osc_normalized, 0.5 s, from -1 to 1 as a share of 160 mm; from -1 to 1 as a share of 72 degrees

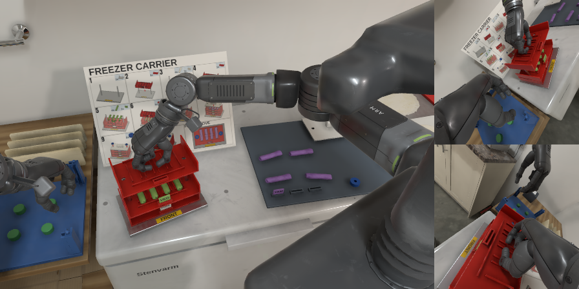R 533 62 139, -5 1 -100, 12 99 0, 3, tips 18 34 106, 18 59 108, 6 45 63, -10 42 56, -22 42 51. L 515 282 192, 0 -1 -100, -68 73 -1, 31, tips 15 -24 124, 23 -70 125, 6 -70 125, -10 -40 66, -21 -39 60. Base. Camera -43 246 782, 61 -39 -69, -54 -84 0

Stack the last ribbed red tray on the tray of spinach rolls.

[-0.002, 0.000, -0.050, 0.000, 0.002, 0.001, 1.00, 0.000, 0.000, 0.000, 0.000, 0.000, 0.000, 0.000, 0.000, 0.000, 0.000, 0.000, 0.000, 0.000, 0.000, 0.000, 0.000, 0.000, 0.000, 0.000, 0.000, 0.000, 0.34, 0.000, 0.000, 0.000, 0.000, 0.000, 0.000, 0.000, 0.000, 0.000, 0.000, 0.000, 0.000, 0.000, 0.000, 0.000, 0.000, 0.000, 0.000]
